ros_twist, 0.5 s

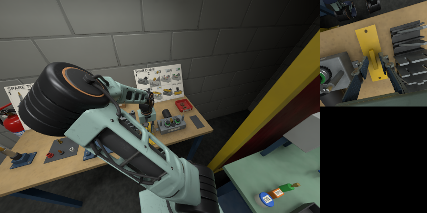R 418 61 881, 0 1 -100, -2 100 1, 34. Base. Camera 0 110 1478, 71 -22 -67, -29 -96 0

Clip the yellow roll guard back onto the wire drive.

twist: {linear: {x: 0.000, y: 0.000, z: 0.001}, angular: {x: 0.00, y: 0.00, z: 0.00}}
gripper: {position: 0.000}
cmd_vel: {linear: {x: 0.000, y: 0.000}, angular: {z: 0.000}}
